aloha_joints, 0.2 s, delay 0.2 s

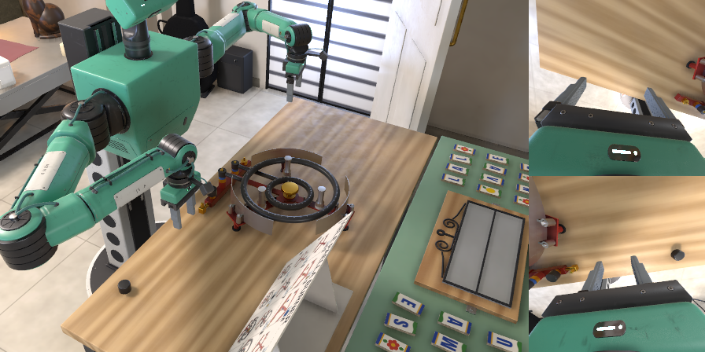R joints 89 65 -83 141 94 -94 76, 367 -250 135, 1 0 -100, 2 -100 0, 52. L joints 90 99 -78 133 -82 99 -135, 343 457 173, 0 0 -100, 18 -98 0, 110. Torso joints 557. Base. Camera 968 -973 1006, -36 70 -62, 88 48 3
[1.575, 1.721, -1.360, 2.315, -1.424, 1.726, -2.350, 1.00, 1.551, 1.132, -1.448, 2.467, 1.637, -1.643, 1.320, 0.47, 0.557, 0.000, 0.000, 0.000]

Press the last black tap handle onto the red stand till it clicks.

[1.575, 1.720, -1.360, 2.315, -1.425, 1.727, -2.349, 1.00, 1.517, 1.454, -1.415, 2.464, 1.639, -1.643, 1.003, 0.47, 0.557, 0.000, 0.000, 0.000]
